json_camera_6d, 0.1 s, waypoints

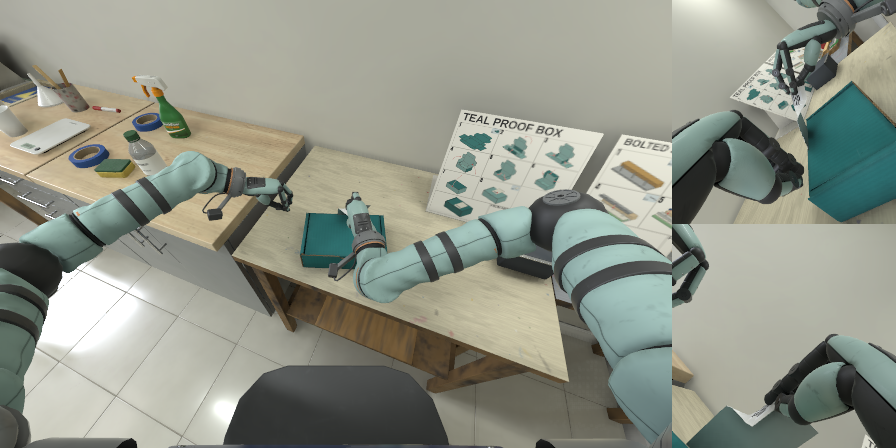R 32 -41 576, -13 -28 95, -9 -95 -29, 0, tips 8 38 103, 16 36 103, 3 45 105. L -124 -42 606, 38 51 77, -90 40 18, 0, tips 12 -34 104, 18 -40 105, 4 -41 104. Base. Head 0 48. Camera 592, 0 -62 -78
{"right": {"position": [0.032, -0.041, 0.576], "rotation": [-0.988, 0.124, -0.094, -0.092, -0.953, -0.290], "gripper": 0.000, "thumb": [0.008, 0.038, 0.103], "index": [0.016, 0.036, 0.103], "middle": [0.003, 0.045, 0.105]}, "left": {"position": [-0.124, -0.042, 0.606], "rotation": [0.215, 0.764, -0.608, -0.900, 0.397, 0.181], "gripper": 0.000, "thumb": [0.012, -0.034, 0.104], "index": [0.018, -0.040, 0.105], "middle": [0.004, -0.041, 0.104]}, "base": [0.000, 0.000, 0.000], "head": [0.001, 0.836]}

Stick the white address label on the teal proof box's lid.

{"right": {"position": [0.031, -0.030, 0.577], "rotation": [-0.987, 0.127, -0.097, -0.094, -0.953, -0.287], "gripper": 0.000, "thumb": [0.020, 0.049, 0.098], "index": [0.016, 0.029, 0.100], "middle": [0.004, 0.039, 0.101]}, "left": {"position": [-0.125, -0.042, 0.606], "rotation": [0.223, 0.763, -0.607, -0.897, 0.404, 0.179], "gripper": 0.000, "thumb": [0.012, -0.037, 0.103], "index": [0.018, -0.041, 0.105], "middle": [0.004, -0.040, 0.104]}, "base": [0.000, 0.000, 0.000], "head": [0.004, 0.836]}
